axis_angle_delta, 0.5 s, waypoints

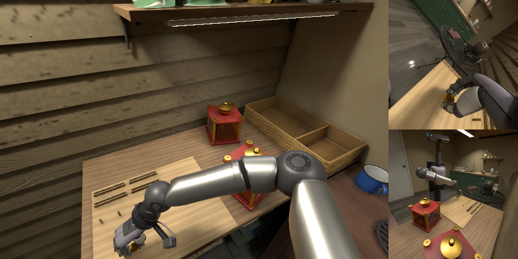R 321 159 47, 0 0 -100, -34 94 0, 15, tips 13 24 104, 20 51 105, 5 53 105, -9 36 47. Base. Camera 138 -2 594, 79 -2 -61, -2 -100 0

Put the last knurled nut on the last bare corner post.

position: 0.0 -0.1 0.0; gripper: 0.0; thumb: 0.1 1.5 -0.5; index: -0.1 -0.7 -0.2; middle: 0.0 -1.0 -0.4; ring: 0.0 0.0 0.0
base: -3.5 -7.1 -7.3
